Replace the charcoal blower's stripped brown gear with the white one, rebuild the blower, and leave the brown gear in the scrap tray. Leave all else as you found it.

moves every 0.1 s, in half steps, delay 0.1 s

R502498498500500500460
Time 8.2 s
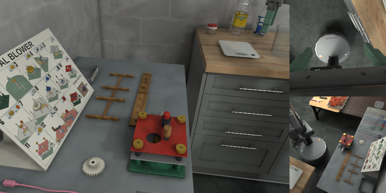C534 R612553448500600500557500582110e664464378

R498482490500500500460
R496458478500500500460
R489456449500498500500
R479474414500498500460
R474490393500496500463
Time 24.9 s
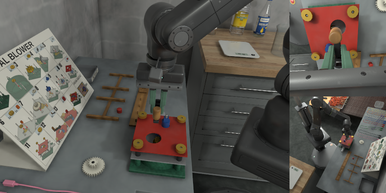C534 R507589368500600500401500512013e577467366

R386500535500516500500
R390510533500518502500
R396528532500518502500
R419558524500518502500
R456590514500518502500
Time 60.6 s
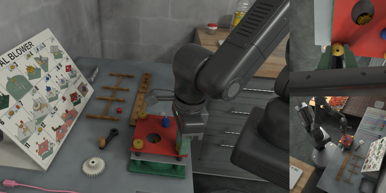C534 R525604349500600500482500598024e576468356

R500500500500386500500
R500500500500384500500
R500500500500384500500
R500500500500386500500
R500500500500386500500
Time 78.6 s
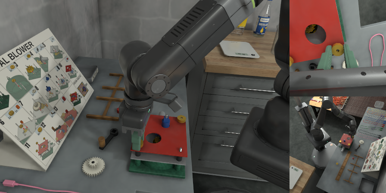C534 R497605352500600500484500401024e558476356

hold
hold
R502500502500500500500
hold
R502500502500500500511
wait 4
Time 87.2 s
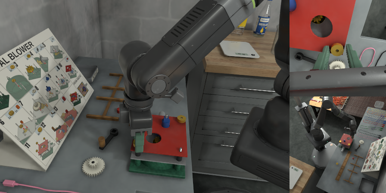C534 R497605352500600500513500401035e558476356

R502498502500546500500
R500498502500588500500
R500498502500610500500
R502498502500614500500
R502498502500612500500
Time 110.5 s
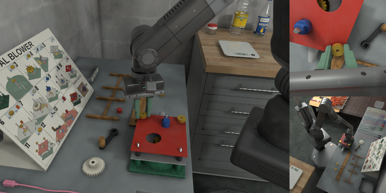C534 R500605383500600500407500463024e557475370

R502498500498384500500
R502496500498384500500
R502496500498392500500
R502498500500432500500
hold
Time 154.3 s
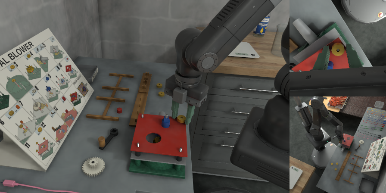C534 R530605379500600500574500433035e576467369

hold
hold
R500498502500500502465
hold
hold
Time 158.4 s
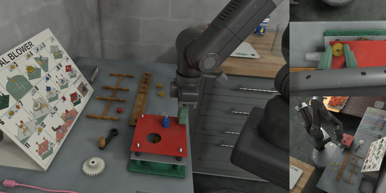C534 R530605379500600500495500400024e576467369

hold
hold
R500498502500508500500
R500498502500548500500
R500500502500590500500
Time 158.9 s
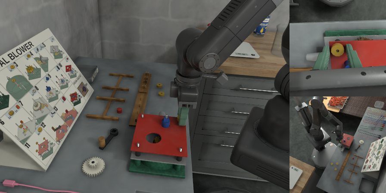C534 R530605379500600500488500401035e576467369

R500500500500608500500
R500500500500612500500
R502498500500612500500
R502500502500612500500
R502500502500614500500
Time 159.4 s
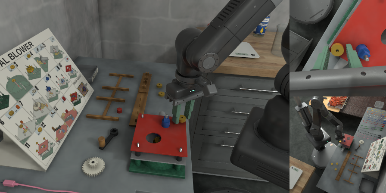C534 R530605379500600500409500458035e576467369

R502500500500614500500
R500498500500612500500
R500498500500612500500
R500500502500612500500
R502500502500612500500
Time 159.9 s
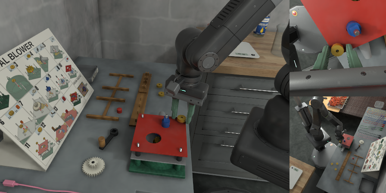C534 R530605379500600500419500558035e576467369

R502500500500614500500
R502498500500614500500
R502498500500612500500
R500500502500612500500
R500500502500612500500
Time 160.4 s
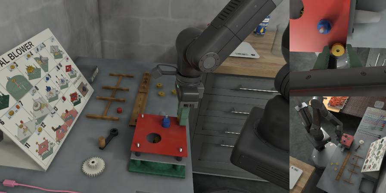C534 R530605379500600500511500599035e576467369

R500500500500612500500
R502498500500612500500
R502498500500614500500
R502500502500614500500
R500500502500612500500
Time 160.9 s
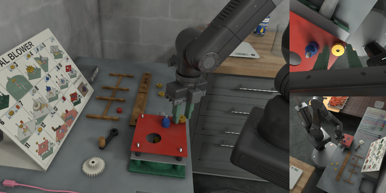C534 R530605379500600500592500539035e576467369

R500500500500612500500
R502500500500612500500
R502500500500612500500
R502498502500606500500
R500498502500566500500
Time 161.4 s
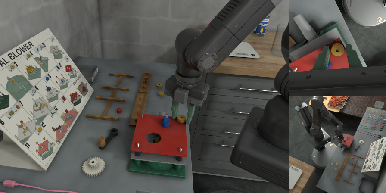C534 R530605379500600500580500440035e576467369

R500500502500524502500
R502500500
hold
R500498500500498500465
hold
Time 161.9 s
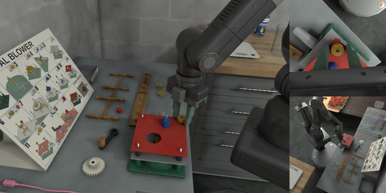C534 R530605379500600500566500425035e576467369

hold
R502500502
hold
hold
R502500502500492500500
R502500502500454500500
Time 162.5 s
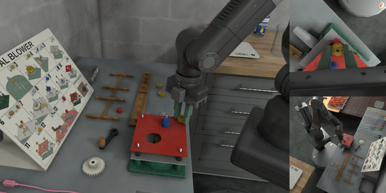C534 R530605379500600500567500426024e576467369

R502500502500412500500
R502500502500392500500
R502500502500388500500
R502500502500386500500
R500500502500386500500
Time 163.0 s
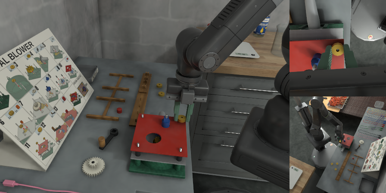C534 R530605378500600500600500502024e576467369

R500500502500388500500
R500500502500388500500
R500500502500388500500
R500500502500386500500
R500500502500386500500
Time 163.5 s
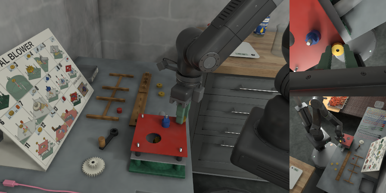C534 R530605379500600500547500588024e576467369

R500500500500388500500
R500500500500388500500
R500500500500386500500
R500500500500386500500
R500500500500388500500
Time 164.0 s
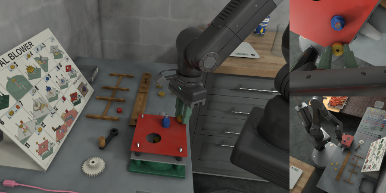C534 R530605379500600500446500584024e576467369

R500500500500388500500
R500500500500388500500
R500500500500388500500
R500500498500386500500
R502500498500386500500
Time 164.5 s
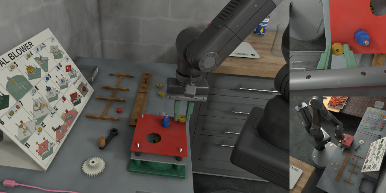C534 R530605379500600500400500495024e576467369

R502500498500388500500
R502500500500388500500
R502500500500388500500
R502500500500386500500
R502500500500394500500
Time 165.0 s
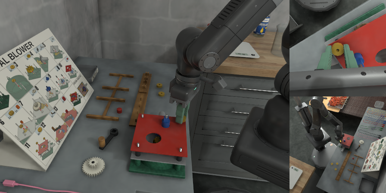C534 R530605379500600500456500410024e577467369

R502500500500434498500
hold
R502500500500496500500
hold
hold
R502500500500500500511
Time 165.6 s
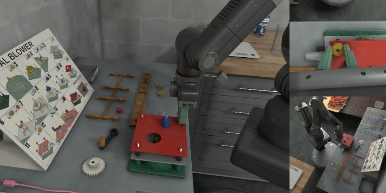C534 R530605379500600500495500400024e576467369

hold
hold
hold
R502500500500508500500
R500500502500548500500
R500500502500590500500
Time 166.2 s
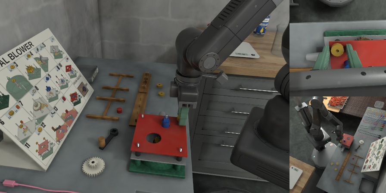C534 R530605378500600500488500401035e576467369

R500498502500610500500
R502498500500612500500
R502500500500612500500
R500500500500612500500
R500500502500612500500
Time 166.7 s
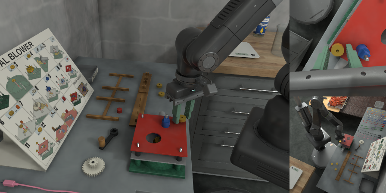C534 R530605379500600500409500458035e576467369

R502498502500612500500
R502498500502614500500
R500500500502614500500
R500500500500612500500
R502500502500612500500
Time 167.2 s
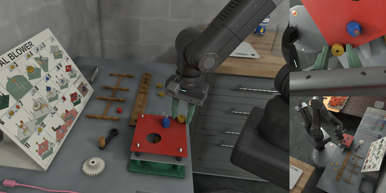C534 R530605379500600500419500558035e576467369

R502498502500612500500
R502500500500612500500
R500500500500614500500
R500500500500614500500
R502498502500612500500
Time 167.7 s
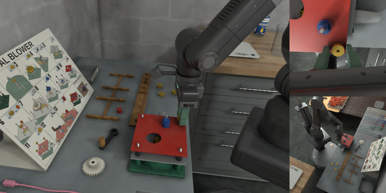C534 R530605379500600500511500599035e576467369

R502498502500612500500
R502500502500612500500
R500500500500612500500
R500500500500614500500
R502498500500614500500
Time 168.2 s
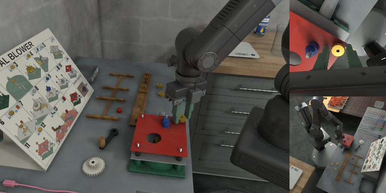C534 R530605379500600500592500539035e576467369

R502498502500612500500
R502500502500612500500
R500500500502612500500
R500500500502604500500
R502498500500566502500
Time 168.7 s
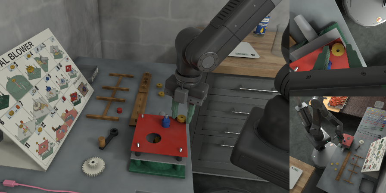C534 R530605379500600500580500440035e576467369

hold
R502500502500504500500
R500500500
hold
R500498500500500500465
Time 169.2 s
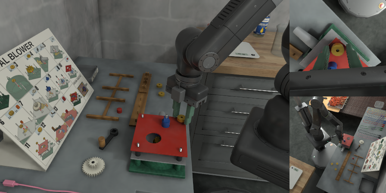C534 R530605379500600500566500425035e576467369

hold
R502500502
R502500502
R502500502500492500500
R502500502500452500500
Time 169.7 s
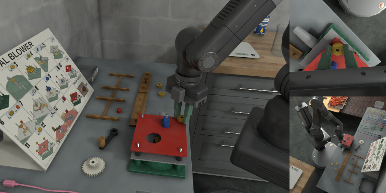C534 R530605378500600500567500426024e576467369

R500500502500410500500
R500500502500392500500
R500500502500388500500
R500500502498386500500
R500500502498386500500
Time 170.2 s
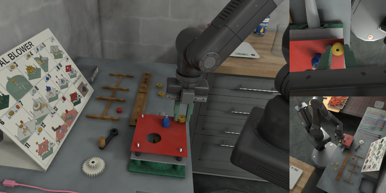C534 R530605378500600500600500502024e577467369

R498500502500388500500
R498500502500386500500
R498500502500386500500
R498500502500388500500
R498500502500388500500
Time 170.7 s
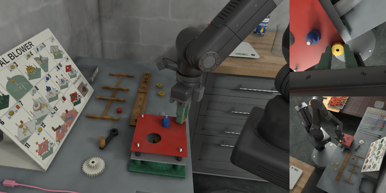C534 R530605379500600500547500588024e577467369

R498500502500386502500
R498500500500386502500
R498500500500388500500
R498500500500388500500
R498500500500386500500
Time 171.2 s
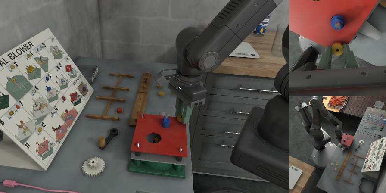C534 R530605379500600500446500584024e577467369

R498500500498386500500
R498500500498388500500
R498500498500388500500
R500500498500386500500
R500500498498386500500
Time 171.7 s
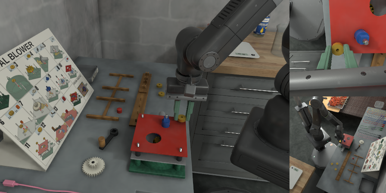C534 R530605379500600500400500494024e577467369

R500500498498388500500
R500500500498388500500
R500500500500388500500
R502500500500388500500
R502500500498394500500
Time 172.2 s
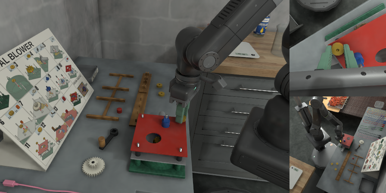C534 R530604379500600500456500410024e577467369

R502500500500434500500
R502500500500476500500
hold
hold
R502500500500500500511
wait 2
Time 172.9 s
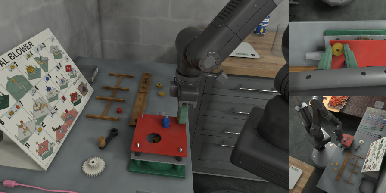C534 R530604379500600500495500400024e577467369

hold
hold
R500500502
R500500502500508500500
R500500502500548500500
R500500500500590500500
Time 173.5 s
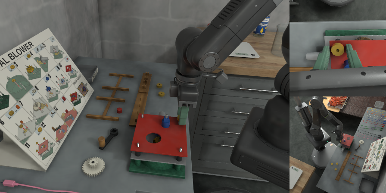C534 R530605379500600500492500400035e577467369

R502498500500608500500
R502498500500612500500
R502500502500612500500
R500500502500612500500
R500500500500614500500
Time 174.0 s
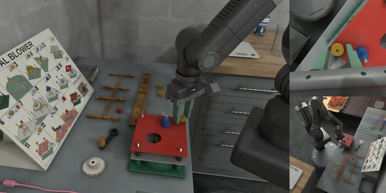C534 R530605379500600500414500449035e576467369

R502498500500614500500
R502498500500612500500
R502500502500612500500
R500500502500612500500
R500500502500612500500
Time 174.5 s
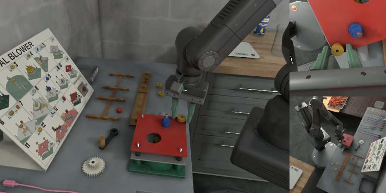C534 R530605379500600500413500550035e577467369

R500498500500612500500
R502500500500614500500
R502500500500614500500
R502500500500612500500
R500498502500612500500
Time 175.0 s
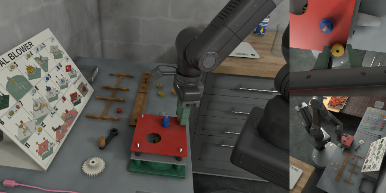C534 R530605379500600500501500600035e577467369

R500498502500612500500
R502500500500612500500
R502500500500612500500
R502500502500614500500
R500498502500614500500
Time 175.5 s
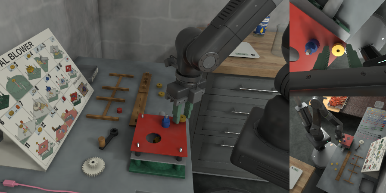C534 R530605379500600500587500549035e576467369

R500498500500612500500
R502500500500612500500
R502500500500612500500
R502500502500606500500
R500498502500566502500
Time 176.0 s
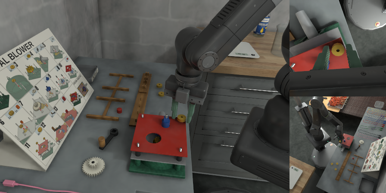C534 R530605379500600500585500448035e576467369

R500498500500524502500
hold
R502500500
R502500502500498500465
hold
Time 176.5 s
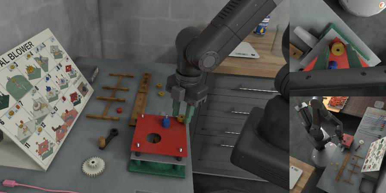C534 R530604379500600500566500425035e577467369

hold
hold
hold
hold
R500500500500492500500
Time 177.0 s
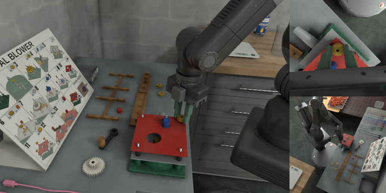C534 R530605379500600500567500425024e577467369

R500500500500454500500
R500500500500412500500
R500500500500392500500
R500500500500390500500
R500500500500388500500
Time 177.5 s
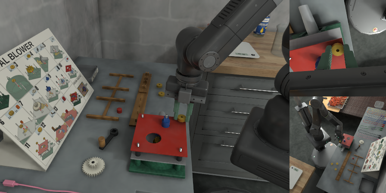C534 R530604379500600500598500481024e577467369

R500500500500388500500
R500500500500388500500
R500500500500388500500
R500500500500388500500
R500500500500388500500
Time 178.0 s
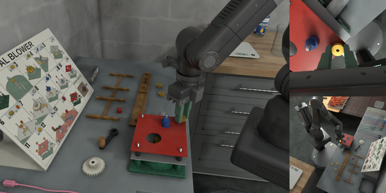C534 R530604379500600500565500576024e577467369

R500500500500388500500
R500500500500388500500
R500500498500388500500
R500500498500388500500
R500500498500388500500
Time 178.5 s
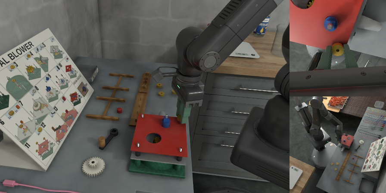C534 R530604379500600500467500594024e577467369

R500500498500388500500
R500500498500390500500
R500500498500390500500
R500500498500388500500
R500500498500388500500
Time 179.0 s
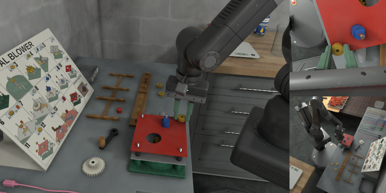C534 R530604379500600500402500519024e577467369

R500500498500388500500
R500500498500388500500
R500500498500388498500
R500500498500388498500
R500498498500388500500
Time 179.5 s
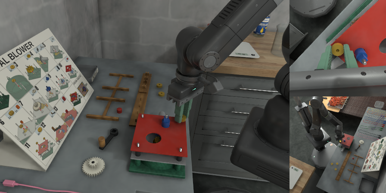C534 R530604379500600500435500424024e577467369

R500496498498396500500
R500496498498434500500
hold
hold
R500498500500500500500
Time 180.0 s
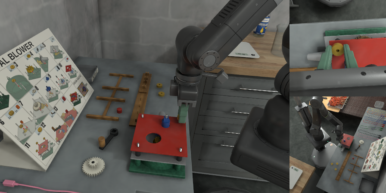C534 R530604379500600500490500400024e577466369

hold
R500496500500502500500
R501478506500508500500
R501462518500514500500
R501470557500532500500
R500490593500550500500
R497498612500564500500
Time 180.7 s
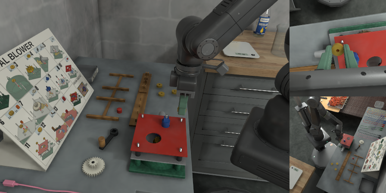C534 R530598384500600500477500403024e582465372

R499500616502572500500
R499500612502576500500
R500500608502576500500
R499500602502576500500
R500500597502578500500
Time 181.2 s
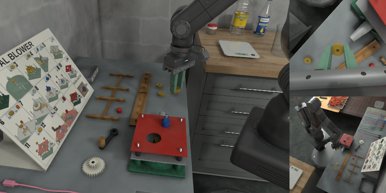C534 R529598414500600499423499437024e578467383

R498500596502578500500
R500500593502578498500
R500500593502578498500
R500500593502578500500
R500500593502576500500
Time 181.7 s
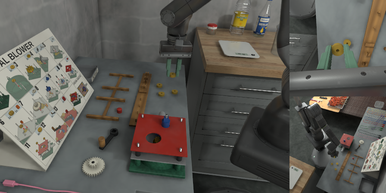C534 R529598439500600499400500504024e572470396

R500500593502576500500
R498502596502576500500
R498508598500576500500
R499532589500576500500
R500562575502574500500
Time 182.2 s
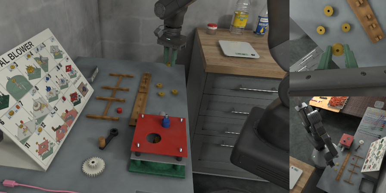C534 R529599466500600499428500569024e567477411

R499586545502566500500
R500596514502556500500
R502582498502540500500
R501558496500524500500
R502538498500512502500
